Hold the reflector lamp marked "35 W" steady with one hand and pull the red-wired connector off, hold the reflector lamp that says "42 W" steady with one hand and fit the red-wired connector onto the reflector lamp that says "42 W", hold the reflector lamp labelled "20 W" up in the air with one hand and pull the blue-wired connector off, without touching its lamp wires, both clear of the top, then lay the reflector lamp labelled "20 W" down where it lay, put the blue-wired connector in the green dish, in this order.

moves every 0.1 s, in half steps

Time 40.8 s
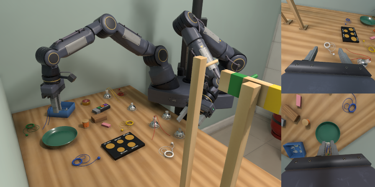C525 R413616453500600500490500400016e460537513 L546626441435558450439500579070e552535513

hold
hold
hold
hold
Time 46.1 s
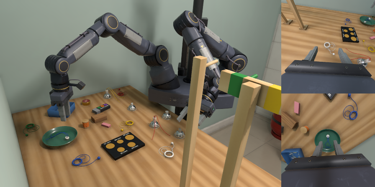C525 R421623451500600500491500400036e462536512 L546626441435557450439500579070e553535514

hold
hold
hold
hold
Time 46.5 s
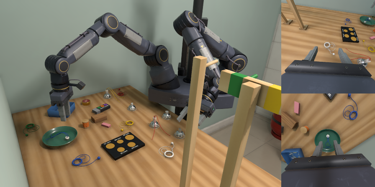C525 R421623451500600500491500400036e462536512 L546626441435557450439500579070e553535514

hold
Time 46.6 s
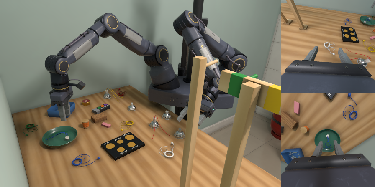C525 R421623451500600500491500400036e462536512 L546626441435557450439500579070e553535514

hold
hold
hold
hold
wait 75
done
